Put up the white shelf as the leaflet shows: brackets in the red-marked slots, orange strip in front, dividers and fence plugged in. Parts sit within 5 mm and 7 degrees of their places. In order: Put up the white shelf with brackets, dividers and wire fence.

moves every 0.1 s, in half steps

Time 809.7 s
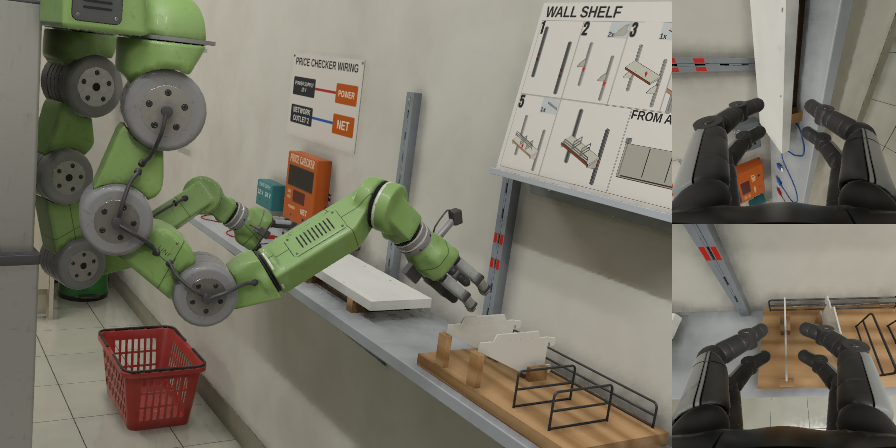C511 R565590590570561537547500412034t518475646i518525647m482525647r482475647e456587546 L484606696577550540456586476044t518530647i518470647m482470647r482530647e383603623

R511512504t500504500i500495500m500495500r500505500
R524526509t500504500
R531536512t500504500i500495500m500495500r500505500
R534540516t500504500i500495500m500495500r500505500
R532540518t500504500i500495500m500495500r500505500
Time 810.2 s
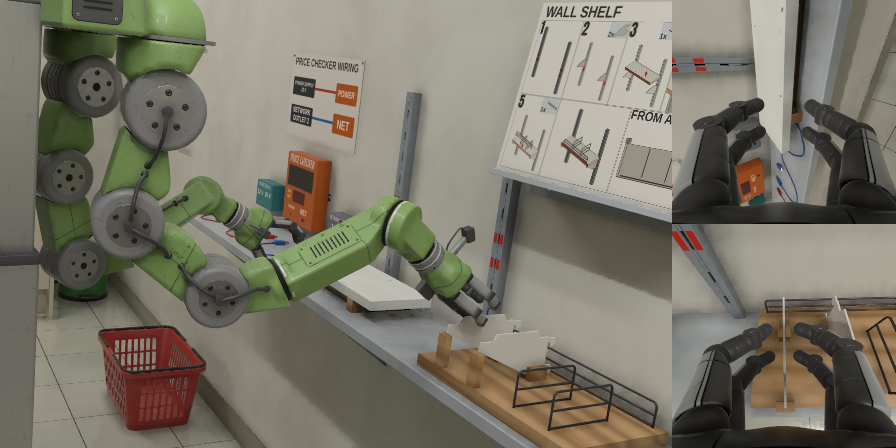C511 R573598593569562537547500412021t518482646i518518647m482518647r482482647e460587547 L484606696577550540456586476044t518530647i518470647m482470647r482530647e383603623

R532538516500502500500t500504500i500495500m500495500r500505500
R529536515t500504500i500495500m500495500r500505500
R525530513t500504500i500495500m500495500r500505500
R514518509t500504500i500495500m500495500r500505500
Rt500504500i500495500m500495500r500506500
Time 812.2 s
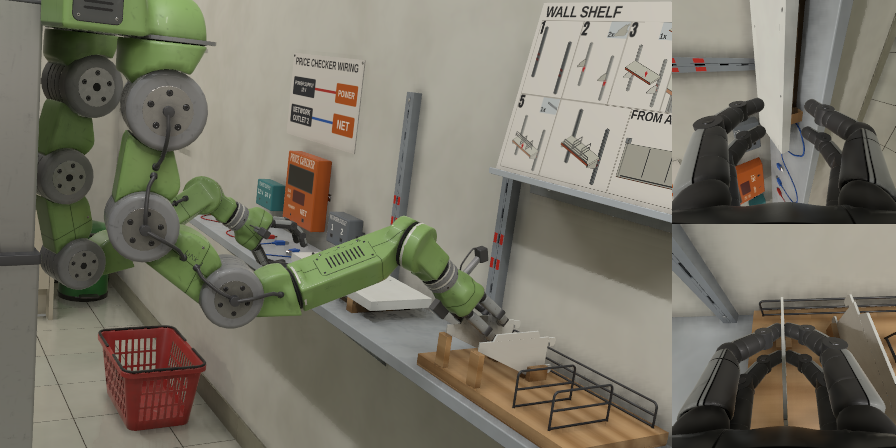C511 R580606597570562536546500411000t518493645i518505646m482506646r482494646e465588550 L484606696577550540456586476044t518530647i518470647m482470647r482530647e383603622

R491434504
R474432532
R455446562
R447456580
R442466589
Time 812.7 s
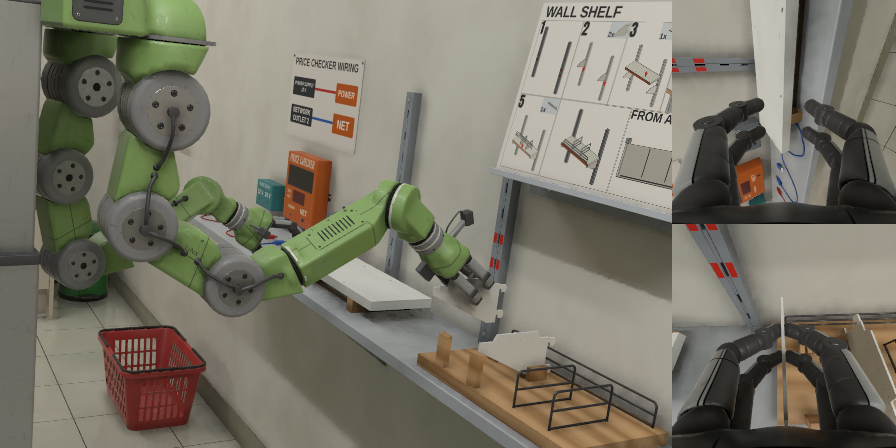C511 R571591608570562536546500411000t518493645i518505646m482506646r482494646e465584554 L484606696577550540456586476044t518530647i518470647m482470647r482530647e383603622

R441472591
R440472589
R440472589
R441474591
R443474591502498502500
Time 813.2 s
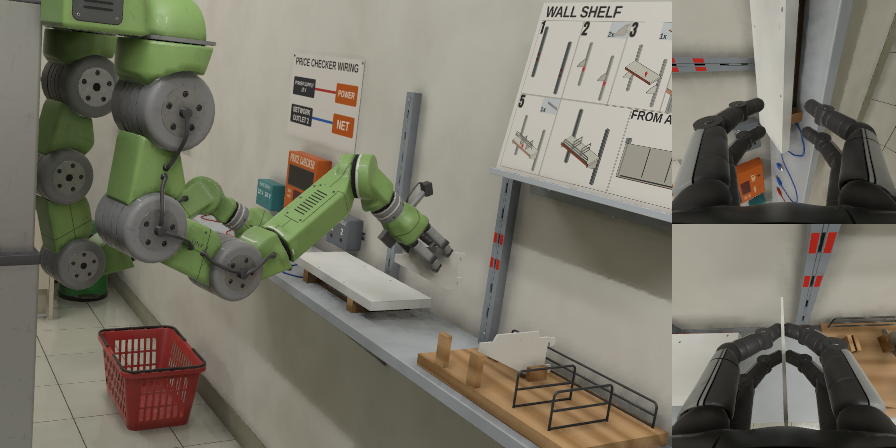C511 R555584633570562536546500411000t518493645i518505646m482506646r482494646e462581563 L484606696577550540456586476044t518530647i518470647m482470647r482530647e383603622

R443474591
R443474593
R443476593e499480555
R445480592e497478558
R447480592e496472560
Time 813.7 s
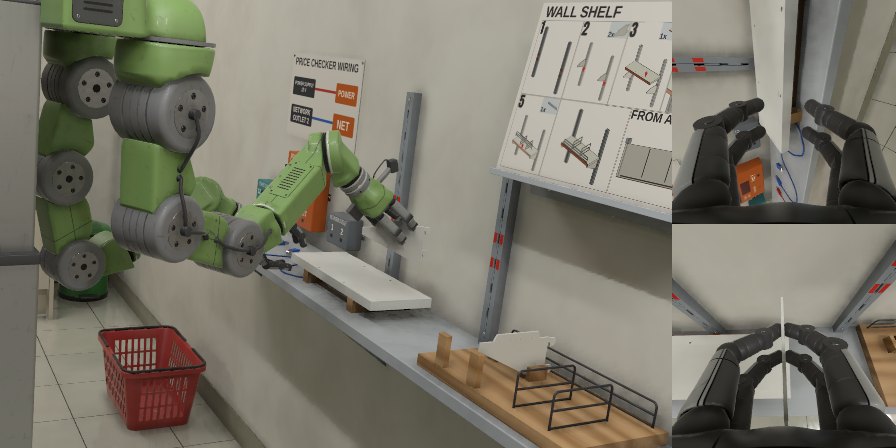C511 R540579659569562537547500411000t518493645i518505646m482506646r482494646e461575577 L484606696577550540456586476044t518530647i518470647m482470647r482530647e383603623

R447480594e494466562
R447482594e492464563
R451484593e492460563
R453488593e490458563
R458490584e491458559
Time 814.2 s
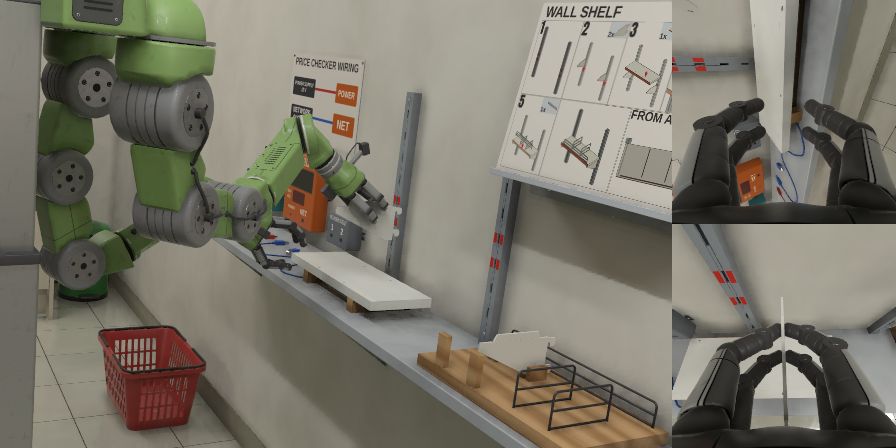C511 R527575686569562537546500411000t518493645i518505646m482506646r482494646e458564595 L484606697577550540456586476044t518530647i518470647m482470647r482530647e383603622

R463490573e492460551
R471490559e494464542
R480492545e496468533
R494494530e503474524
R506494521e507478517
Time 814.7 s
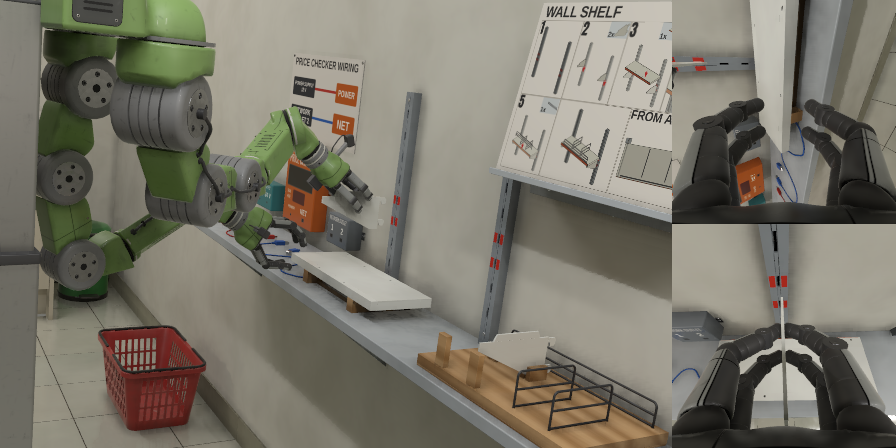C511 R520573702569562537546500411000t518493645i518505646m482506646r482494646e456555607 L484606697577550540456586476044t518530647i518470647m482470647r482530647e383603623

R517496515e513480514
R522496510e514484509
Re509490504
R504496497
hold
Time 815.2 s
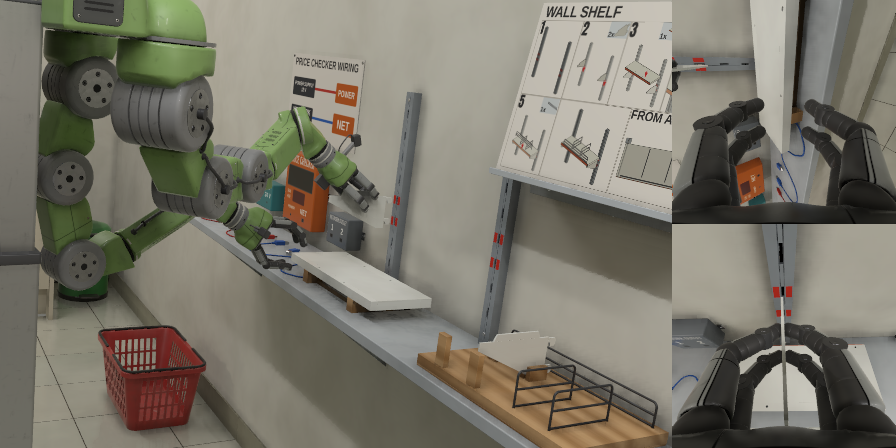C511 R524573705569562537547501412000t518493645i518505646m482506646r482494646e458551609 L484606697577550540456586476044t518530647i518470647m482470647r482530647e383603623

R499498496
hold
hold
hold
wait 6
R504496499500502500500
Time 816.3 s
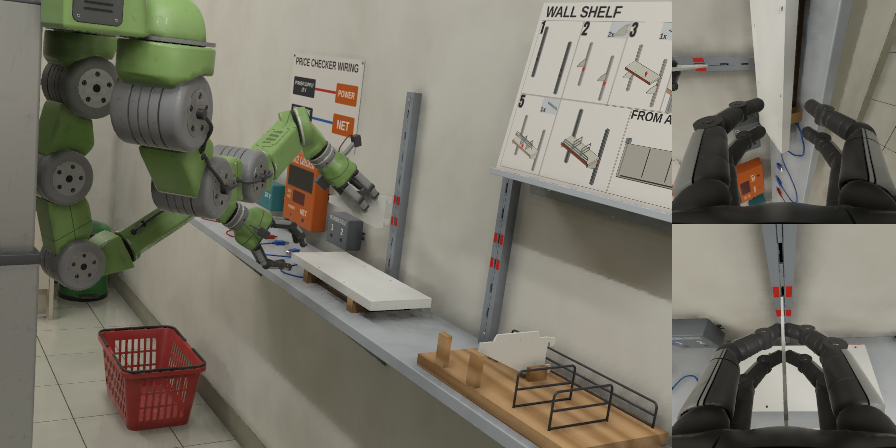C511 R524573705569562537547501412000t518493645i518505646m482506646r482494646e458551609 L484606697577550540456586476044t518530647i518470647m482470647r482530647e383603623

R509496502
R511496502502502500500
R511496502
R508496500
R506496501
